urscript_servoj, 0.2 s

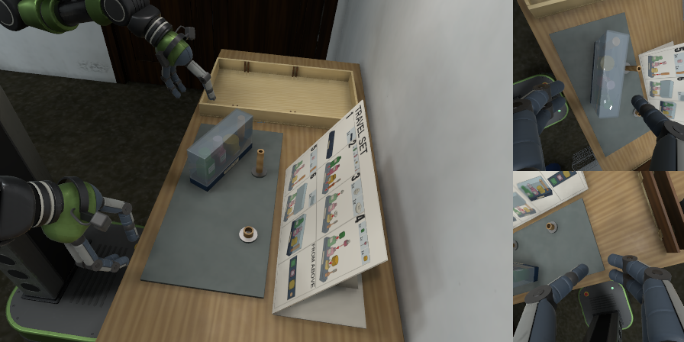R joints 32 -16 120 57 -97 76, 418 -275 205, 41 11 -91, -22 -95 -21, 26, tips 0 -22 146, 12 21 147, -12 21 146. L joints -16 -23 130 -1 -51 167, 431 150 234, 32 9 -94, 87 -42 26, 90, tips 0 54 145, 12 -53 147, -12 -53 147. Torso joints 759. Base. Camera 653 -553 713, -5 69 -72, 99 13 5
servoj([0.5619, -0.2835, 2.0881, 0.9882, -1.6891, 1.3186]) # right
rq_move(202) # right
set_thumb([0.000, -0.022, 0.146]) # right
set_index([0.012, 0.021, 0.147]) # right
set_middle([-0.012, 0.021, 0.146]) # right
servoj([-0.2707, -0.4021, 2.2757, -0.0231, -0.8958, 2.9140]) # left
rq_move(73) # left
set_thumb([0.000, 0.054, 0.145]) # left
set_index([0.012, -0.053, 0.147]) # left
set_middle([-0.012, -0.053, 0.147]) # left
set_torso([0.759])
set_base([0.000, 0.000, 0.0000])

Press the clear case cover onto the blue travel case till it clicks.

halt
